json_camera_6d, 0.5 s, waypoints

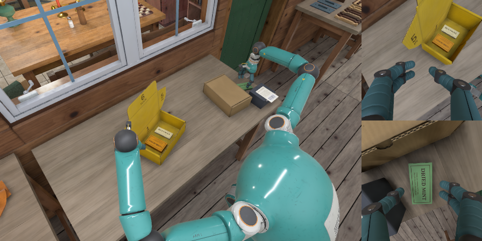R 407 -252 1425, -13 64 76, -30 -76 58, 72, tips 0 -45 146, 12 44 147, -12 44 147. L -202 108 896, -16 20 97, 99 4 16, 28, tips 0 23 146, 12 -22 147, -12 -22 147. Base. Camera 1006, 4 -62 -79
{"right": {"position": [0.407, -0.252, 1.425], "rotation": [-0.947, 0.151, -0.284, -0.296, -0.755, 0.585], "gripper": 0.072, "thumb": [0.000, -0.045, 0.146], "index": [0.012, 0.044, 0.147], "middle": [-0.012, 0.044, 0.147]}, "left": {"position": [-0.202, 0.108, 0.896], "rotation": [0.007, -0.979, 0.205, 0.987, 0.040, 0.157], "gripper": 0.028, "thumb": [0.000, 0.023, 0.146], "index": [0.012, -0.022, 0.147], "middle": [-0.012, -0.022, 0.147]}, "base": [0.000, 0.000, 0.000]}

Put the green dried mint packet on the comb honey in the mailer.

{"right": {"position": [0.407, -0.248, 1.430], "rotation": [-0.947, 0.152, -0.284, -0.296, -0.756, 0.583], "gripper": 0.080, "thumb": [0.000, -0.049, 0.146], "index": [0.012, 0.048, 0.147], "middle": [-0.012, 0.048, 0.147]}, "left": {"position": [-0.202, 0.108, 0.896], "rotation": [0.008, -0.979, 0.205, 0.987, 0.040, 0.157], "gripper": 0.027, "thumb": [0.000, 0.023, 0.146], "index": [0.012, -0.021, 0.147], "middle": [-0.012, -0.021, 0.147]}, "base": [0.000, 0.000, 0.000]}
